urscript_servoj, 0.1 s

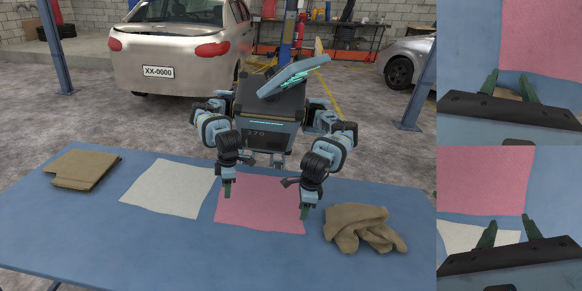R joints 141 10 -101 48 -72 95 -70, 664 -116 944, 0 1 -100, 95 30 0, 53. L joints 138 15 -103 49 107 -93 -57, 674 167 906, -2 0 -100, -100 -1 2, 45. Torso joints 291. Base. Camera 1420 2 1588, -84 -17 -51, -21 98 2
servoj([2.4587, 0.1685, -1.7570, 0.8313, -1.2643, 1.6599, -1.2263]) # right
rq_move(132) # right
servoj([2.4070, 0.2616, -1.7935, 0.8572, 1.8599, -1.6145, -0.9870]) # left
rq_move(151) # left
set_torso([0.291])
set_base([0.000, 0.000, 0.0000])

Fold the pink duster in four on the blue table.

servoj([2.4213, 0.1521, -1.7814, 0.7579, -1.2795, 1.6356, -1.1345]) # right
rq_move(148) # right
servoj([2.3909, 0.2580, -1.8296, 0.8605, 1.8743, -1.5726, -0.9887]) # left
rq_move(158) # left
